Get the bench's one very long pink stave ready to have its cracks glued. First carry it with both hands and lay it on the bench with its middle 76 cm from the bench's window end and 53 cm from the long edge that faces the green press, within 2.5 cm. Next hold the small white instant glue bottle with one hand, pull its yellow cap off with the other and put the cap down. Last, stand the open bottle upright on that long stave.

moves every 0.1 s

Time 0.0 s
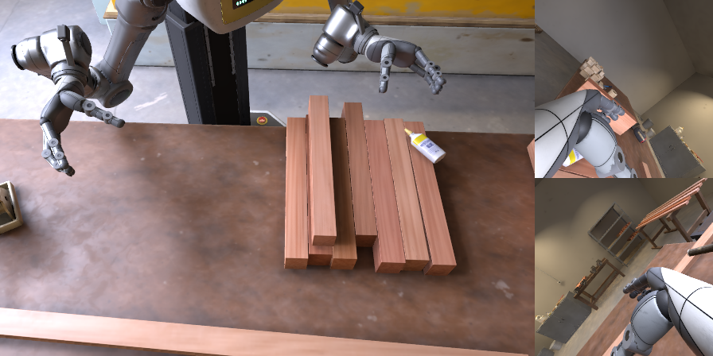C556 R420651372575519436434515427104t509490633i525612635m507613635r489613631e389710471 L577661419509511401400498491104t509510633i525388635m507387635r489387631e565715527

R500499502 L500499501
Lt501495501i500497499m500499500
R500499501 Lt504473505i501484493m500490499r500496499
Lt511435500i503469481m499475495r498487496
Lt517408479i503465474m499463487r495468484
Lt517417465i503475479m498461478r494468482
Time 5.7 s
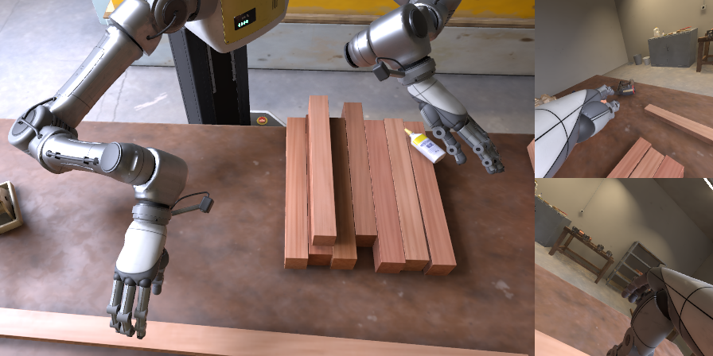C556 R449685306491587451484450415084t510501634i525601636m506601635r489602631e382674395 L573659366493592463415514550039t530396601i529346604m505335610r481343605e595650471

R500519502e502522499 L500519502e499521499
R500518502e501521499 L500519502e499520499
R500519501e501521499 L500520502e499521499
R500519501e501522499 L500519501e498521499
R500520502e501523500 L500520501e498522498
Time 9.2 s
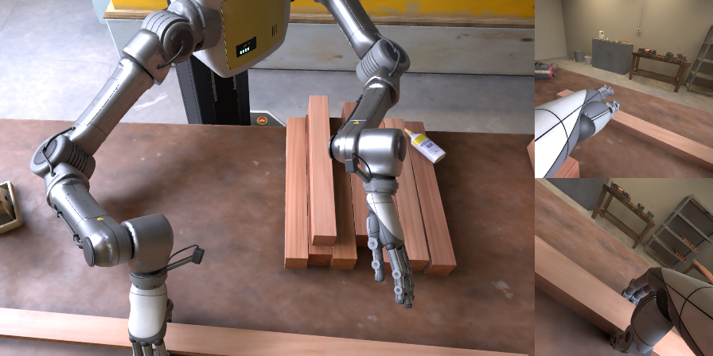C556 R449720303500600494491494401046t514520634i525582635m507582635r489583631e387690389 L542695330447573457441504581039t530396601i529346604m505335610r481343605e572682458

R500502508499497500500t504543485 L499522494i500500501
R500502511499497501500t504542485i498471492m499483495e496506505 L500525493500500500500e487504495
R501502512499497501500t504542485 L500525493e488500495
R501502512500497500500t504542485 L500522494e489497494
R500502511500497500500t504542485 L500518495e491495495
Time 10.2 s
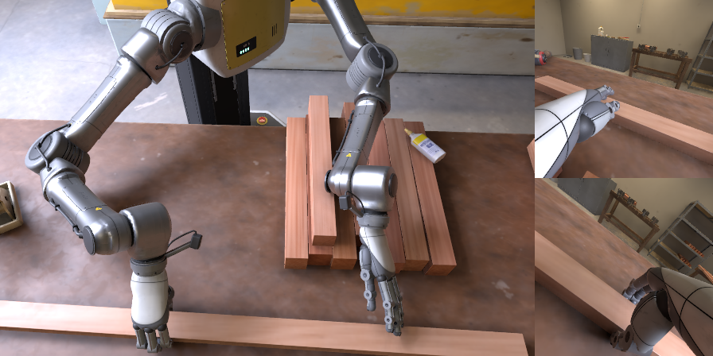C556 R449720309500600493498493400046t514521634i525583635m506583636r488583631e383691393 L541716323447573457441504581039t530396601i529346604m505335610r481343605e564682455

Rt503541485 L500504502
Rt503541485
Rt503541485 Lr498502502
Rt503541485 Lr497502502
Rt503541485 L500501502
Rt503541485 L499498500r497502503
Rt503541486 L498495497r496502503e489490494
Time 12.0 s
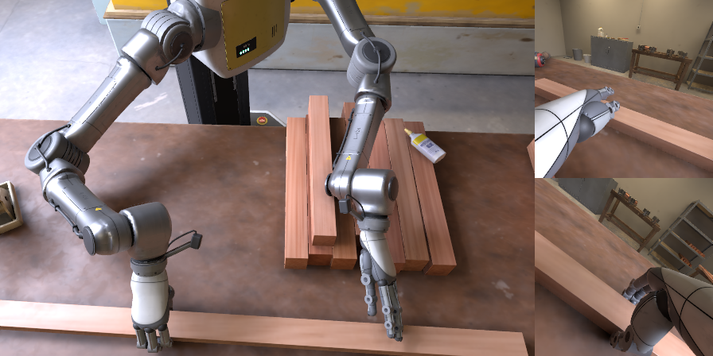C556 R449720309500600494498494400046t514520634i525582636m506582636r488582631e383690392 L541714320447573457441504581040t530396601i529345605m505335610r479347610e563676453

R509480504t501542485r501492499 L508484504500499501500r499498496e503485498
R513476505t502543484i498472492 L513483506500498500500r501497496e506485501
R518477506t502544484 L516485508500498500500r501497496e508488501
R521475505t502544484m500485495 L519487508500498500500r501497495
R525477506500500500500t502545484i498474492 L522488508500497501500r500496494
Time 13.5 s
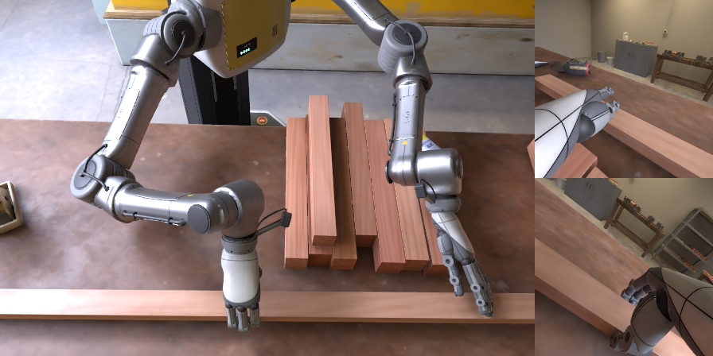C556 R492714316501600493498493400046t513519634i526580635m507581636r490581632e412689376 L582709326455573448427504569040t530396601i529345605m505335610r480341600e581669460

R512505504t502545484e509497496 L512510506500498500500r499500499
R509504504t502545484e509503498 L509509506r499502502
R506504503500501501500t502545484e508505499 L505508506500499500500r499502504
R503504503t502545484e506503499 L502508505r499502504
R501504503t502545484 L500508505
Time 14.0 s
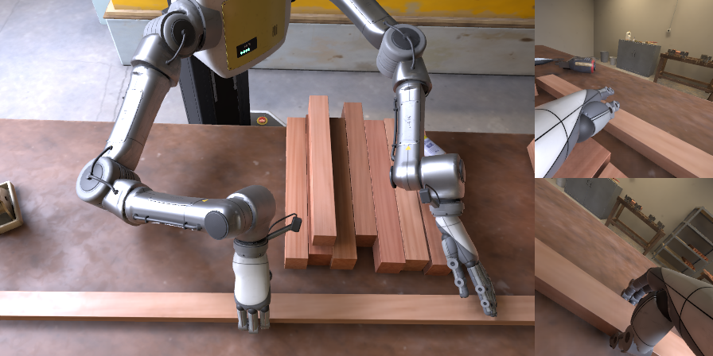C556 R496719317500600493497493400046t513519634i526580635m507581636r490582632e415690375 L586714327456573448426504568040t530396601i529345605m505335610r480342602e581672461

R500502502t502545484 L499506505r500502503
R500500502t502545484 L498503505r501501502
Rt502545484 Lr501501502
Rt502545484 Lr500500501
Rt503545484 Lr499502502
Rt503545484 L499499503r499503503
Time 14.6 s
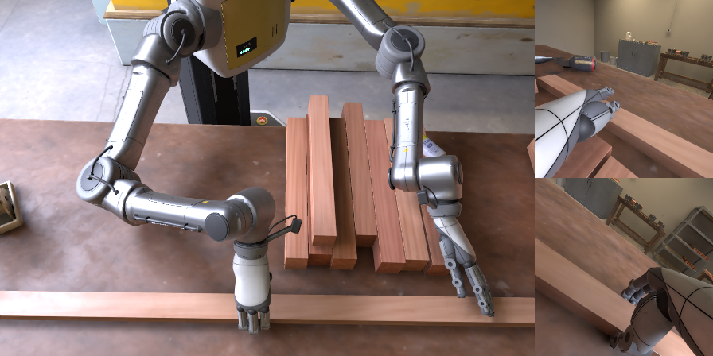C556 R496720317501600493497493400046t513519634i526580635m507581636r490582632e415690375 L585716328457573448426504567040t530396601i529345605m505335610r482342603e581674461

Rt503545484 Lr499503504
Rt503545484
R500494501500500500500t503545484 Lr499503504
Rt503545484 Lr499502502
R500495502t503545484 Lr498502502
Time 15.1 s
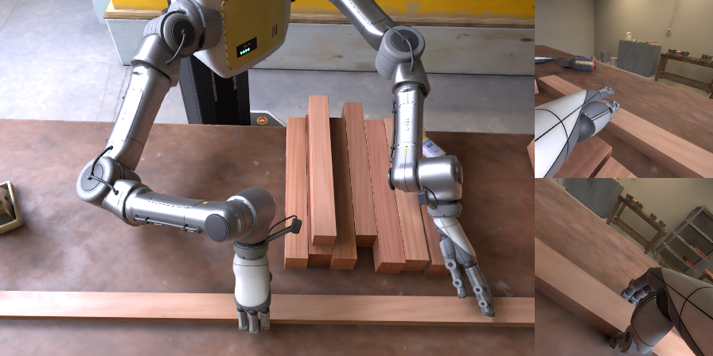C556 R496720317500600494498494400046t513519634i526580635m507581636r490582632e415690375 L585716328457573448426505567040t530396601i529345605m505335610r482343604e581674461

Rt503545484i497474493
R500494502500500500500t503545484 Lr498503504
Rt503545484
Rt503545484 Lr498503503
Rt503545484 L499499504500500501500r498503503
R500494502t503545484
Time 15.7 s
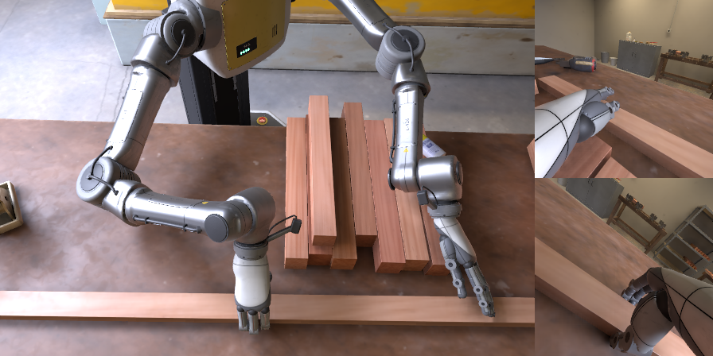C556 R496720317500600494498494400046t513519634i526580636m507581636r490582632e415690375 L586716327457573447426505567040t530396601i529345605m505335610r482343605e581674461

Rt503545484 Lr498503503
Rt503545484
Rt503545484 Lr497504503
R500498502t502539488i497478494m500488497r500493499
Rt500517497i499490498m500495499r500497499
Rt500499500i501500500m500501500r500501500
Ri500501500 Lr497502502
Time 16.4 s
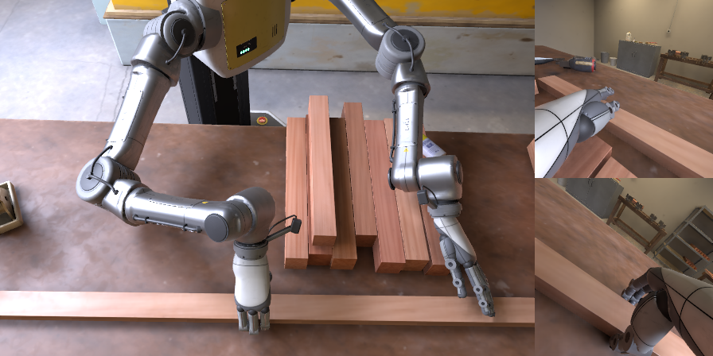C556 R496720317501600494498494400049t513517634i526582636m507582636r490583632e415690375 L585716328457573447426505567040t530396601i529345605m505335610r481344605e581674461

Rr500501500
Rt500500499i500501500m500501500r500501500
Rt500499500i500501500m500502500r500502500
Rt499495500i500505500m500506500r500505500 Lr497502503
Rt499493500i499508499m500508499r500508500
Rt499493500i499509500m500509500r499509500 Lr498503504
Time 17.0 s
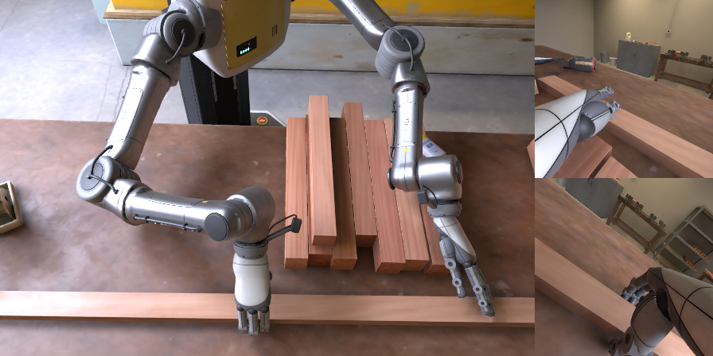C556 R496720317500600494498494400063t512511634i525589635m507590635r490590632e415690375 L585716328457573447426505567040t530396601i529345605m505335610r481344605e581674461

Rt499497500i500505500m500504500r499505500
Ri500501500r499501500
Rt500501500i500499500m499498500
Lr497502503
hold
Lr497502502
Lr498506506
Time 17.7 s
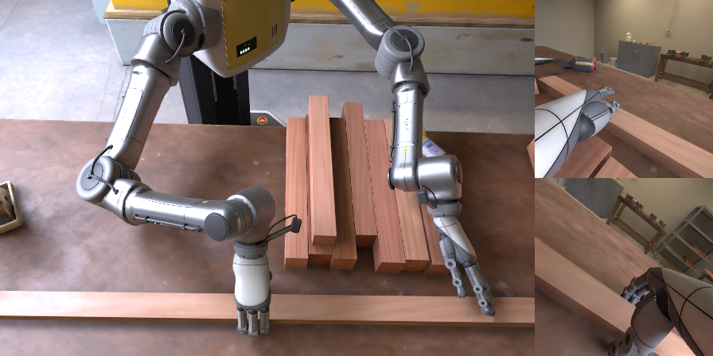C556 R496720317500600494498494400066t512510634i525592636m506592636r488593632e415690375 L585716328457573447426505567040t530396601i529345605m505335610r481344607e581674461

Lr498506506
R500496501 L498498503r497501500
R500490501e502493500 L498493503r496499497e496492498
R500483501e502485500 L498485503r496498496e496484498
R500476501e502480499 L498476504r497497495e497479498
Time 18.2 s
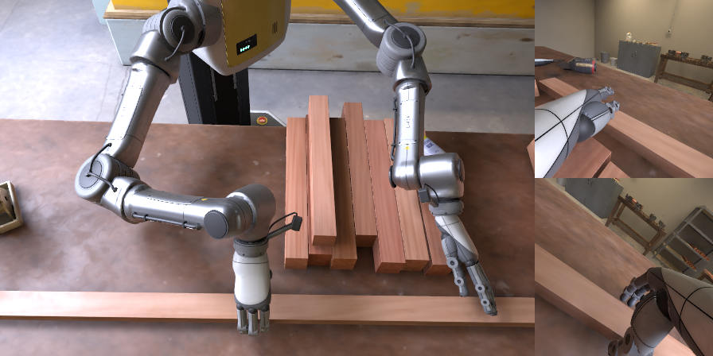C556 R496716317500600494498494400066t512510634i525592636m506592636r488593632e415686375 L585713327457573447426505567040t530396601i529345605m505335610r479348611e581671461

R500473502e503478499 L499472504r501496494e498478498
R500475502e502479499 L500475503r502496495e496479498
R500479501e502482500 L500479503r502496495e496481497
R500480501e503482500 L499480503e496481498
R500479501e502481500 L499478503e496480498
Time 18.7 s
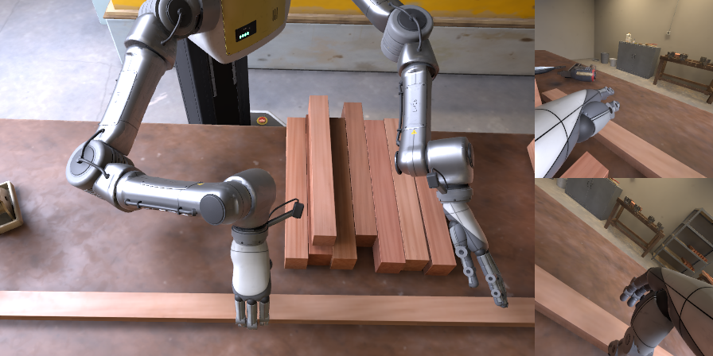C556 R496704317500600494498494400066t512510634i525592636m506592636r488593632e415675375 L585700328456573448426504567040t530396601i529345605m505335610r481347609e581659461

R500479502e502481500 L500479503r500497496e496481497
R500481502e502483500 L500481503e495483497
R500480501e503483500 L499480503e496482498
R500479501e503482500 L499480503e496482498
R500479502e502482500 L499479503e495482497
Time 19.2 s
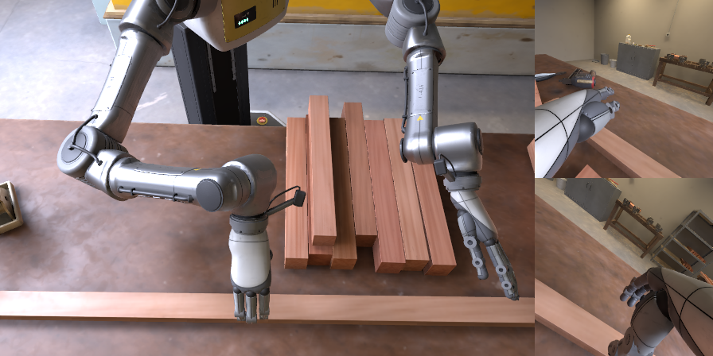C556 R496694317500600494498494400066t512510634i525592636m506592636r488593632e415664375 L585690328456573448426504567040t530396601i529345605m505335610r481347609e581648461

R500481502e502483500 L499481503e495482497
R500485501e502485501 L499484503e494484497
R500491501e502490501 L500490503e494490497
Re503496500
hold
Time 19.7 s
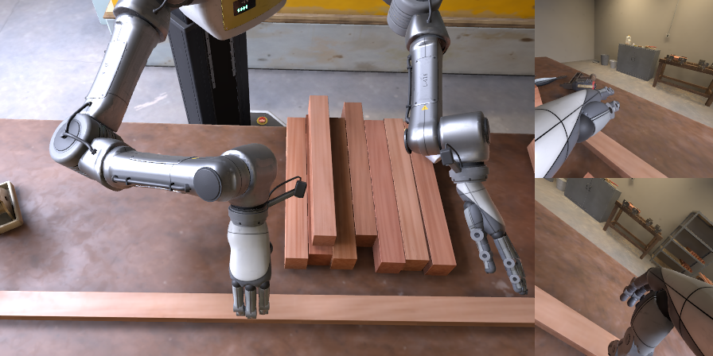C556 R496688317500600494498494400066t512510634i525592636m506592636r488593632e415657375 L585684328456573448426504567040t530396601i529345605m505335610r481347609e581642461

hold
hold
hold
Rt500499500i500501500r500499500
Rt499495501i500507501m501504500r500490498
Rt498488501i500512501m501511500r499466485
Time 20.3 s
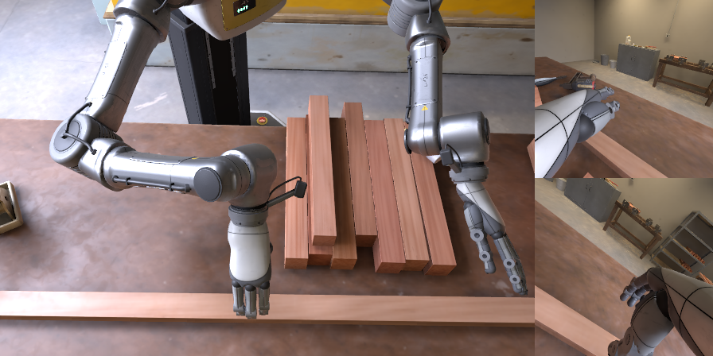C556 R496688317500600494498494400069t512508634i525594636m506592636r488590631e415657375 L585684328456573448426504567040t530396601i529345605m505335610r481347609e581642461

Rt497484499i501517499m501517500r500456464
Rt498486498i500510499m500516499r501465451
Ri500507498r502485461
Ri500503499
Rr501499493
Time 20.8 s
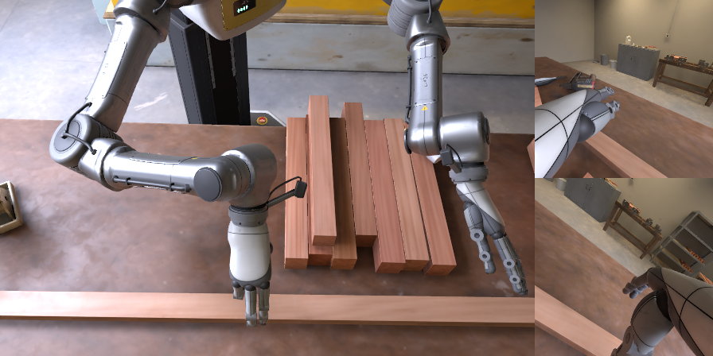C556 R496688317500600494498494400104t509490633i525611635m507612635r489543576e415657375 L585684328456573448426504567040t530396601i529345605m505335610r481347609e581642461

Rr500501495
Rr500501496 Lt499503504i498503503m500502503
Lt494526522i495512513m499525519r500509507
Lt487562534i491522519m499582521r503556522
Lt482595528i490531522m501609482r506597497
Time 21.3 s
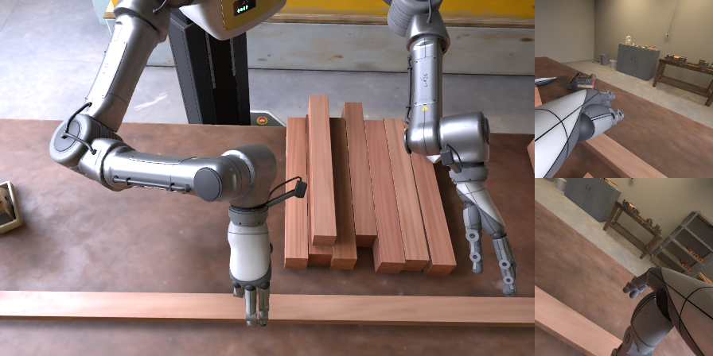C556 R496688317500600494498494400104t509490633i526612634m507612635r489544571e415657375 L585684328456573448426504567042t524422623i524357617m504370633r482365625e581642461

Lt485584511i492529516m503583450r507592454
Lt492551499i497518508m502533452r506548445
Lt496525495r502511468
hold
Lr500500494
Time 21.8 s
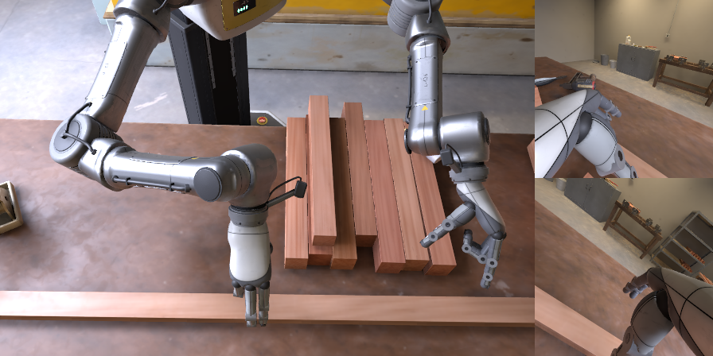C556 R496688317500600494498494400104t509490633i526612634m507612635r489544571e415657375 L585684328456573448426504567072t509509634i517387634m506453581r489457576e581642461

Rt500502501i500499501m500499501 Lt500501500i500503501m500500499r500499495
R505497507499496501500t501507501i500493501m500495500 L501497511500499500500t501496501i500509502
R513494516498491501500t502510501i500489501m500492500 L505495523500498500500t501492501i499512501
R521492525497487502500t502510500i500488500m500490500 L510493534500497501500t502490500i500512500
R526491530496484503500i500490500m500490500e509502498 L512491540500496501500i500510500
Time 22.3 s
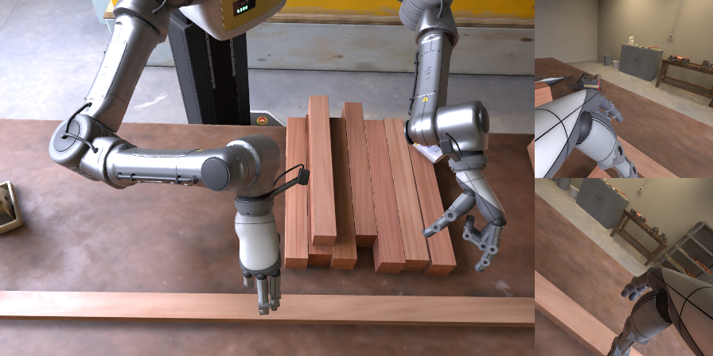C556 R501686323499600492509492401087t510499635i525601636m507604635r489544571e416657375 L588682335458573446424504565060t510503635i516401635m506453580r489456572e591643469

R527491532495483503500i500496500m500490500e510504498 L512490543500496501500t501496499i500510500
R527491532495482503500t500502499i500496500m500495500e511503498 L512489544500496501500t501496499i500510500
R528492532496482503500t501503500m500496500e513502497 L512490544500496501500t501493500i500511500
R529491532496482502500t501505500e514501497 L513490543500496502500t502491500i500511500
R528492532496482503500e515502497 L513491543500496502500t502490500i500511500
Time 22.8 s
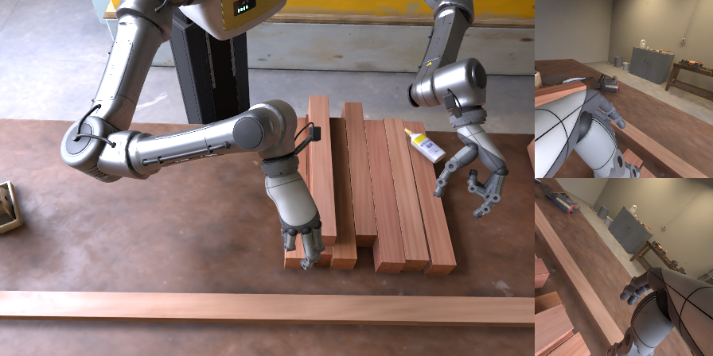C556 R516682339498598482542484411073t511505634i525594636m507594635r489544571e421657373 L595677357462572442418504558041t512492634i516417636m506453580r489456572e609645490

R528492532496482503500t500503500i500498500m500498500 L513490543500496501500t502489500i500505500
R528495532496481503500t500511500i500493500m500494500r500500498 L513490544500496501500t502490500i500505500e519497535
R528494532496481502500t500501500i501500500m500501500r499500500 L513489543500496501500t501492500e518493537
R527496532496482502500i500502500m500502500r500500501 L513490544501496501500t501492500
R528496533496482503500r500500501 L513490544501496501500t500497500i500507499
